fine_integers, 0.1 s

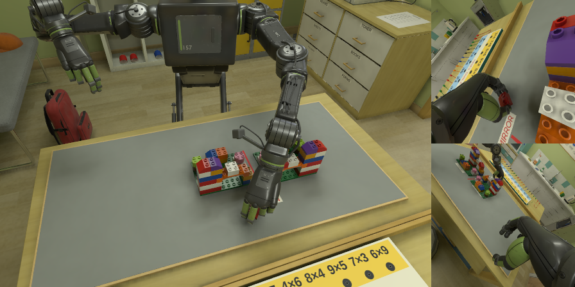R 373 -329 211, -2 0 -100, 82 58 -1, 48, tips 15 15 124, 24 78 126, 6 78 125, -10 40 66, -22 39 59. L 717 123 33, -1 0 -100, -88 47 0, 25, tips 15 -29 124, 24 -69 125, 6 -69 125, -10 -40 61, -20 -39 55. Base. Camera 1094 -3 673, -70 5 -71, 6 100 1
37303,-32942,21069,-14343,-27754,89,4841,1549,1490,12388,2351,7822,12555,639,7840,12502,-991,4039,6577,-2153,3882,5936,71742,12302,3344,16214,-26851,-43,2519,1528,-2864,12378,2365,-6891,12527,602,-6873,12483,-955,-4005,6085,-2041,-3894,5484,0,0,0

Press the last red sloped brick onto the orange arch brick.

37284,-32943,21074,-14345,-27753,89,4822,1554,1480,12389,2399,7843,12555,634,7789,12498,-997,3995,6539,-2067,3860,5866,71777,12311,5762,16221,-26856,-40,1023,1962,-6525,10640,2118,-4741,11829,524,-4909,11678,-961,-4013,5870,-2042,-3894,5307,8,-2,-4
